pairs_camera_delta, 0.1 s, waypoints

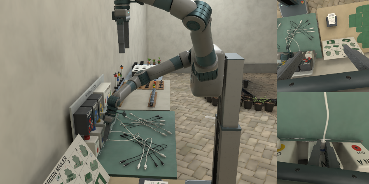R -219 311 1726, -24 96 14, -12 12 -99, 13. L -62 -198 1171, 3 95 31, -10 31 -94, 128. Base. Camera 887, -3 -95 -31

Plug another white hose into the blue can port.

R: position x=+1 y=-1 z=+0 rotation rx=-0.2 ry=+0.4 rz=-0.2 grip=+17 | L: position x=+0 y=+0 z=+0 rotation rx=-0.1 ry=+0.0 rz=+0.1 | base forward=+0 left=+0 turn_left=+0.0
